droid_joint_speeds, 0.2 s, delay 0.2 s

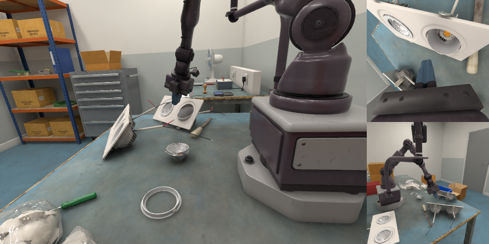R joints 31 38 -18 114 61 10 9, 306 -323 124, 26 -31 -91, -89 29 -35, 0. Camera 201 362 272, 11 -94 -33, -99 -10 -5

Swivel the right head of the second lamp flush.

[0.52, 0.03, 0.60, 0.01, 0.46, -0.27, -0.08, 0.98]
